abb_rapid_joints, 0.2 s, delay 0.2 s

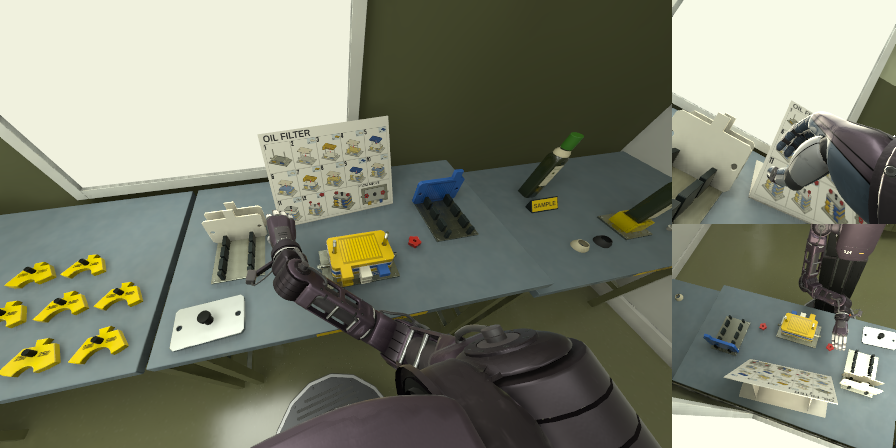R joints 14 9 -41 114 -39 -59 62, 528 3 142, 69 15 -70, 72 -17 67, 23, tips 13 22 104, 18 57 105, 3 57 105, -11 57 102, -23 59 92. Torso joints 734. Base. Head -20 50. Camera 123 -28 601, 60 -22 -77, -34 -94 0
MoveAbsJ [14.3,9.2,-41.1,114.1,-39.5,-58.6,62.2], vmax, fine, tool0;
g_MoveTo 22.6;
Set_thumb [13.2,21.8,104.3];
Set_index [17.9,56.9,105.4];
Set_middle [3.3,57.1,105.0];
Set_ring [-10.9,57.2,101.9];
Set_little [-23.4,59.2,91.5];
Set_torso [733.8];
Set_base [0.0,0.0,0.0];
Set_head [-20.1,50.0];

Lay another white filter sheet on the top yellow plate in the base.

MoveAbsJ [35.3,-2.6,-41.0,91.9,-16.0,-68.4,57.7], vmax, fine, tool0;
Set_thumb [13.1,21.4,104.2];
Set_index [17.9,57.0,105.4];
Set_middle [3.3,57.0,105.0];
Set_ring [-10.9,56.6,101.9];
Set_little [-23.5,59.4,91.3];
Set_base [0.0,-0.1,0.0];
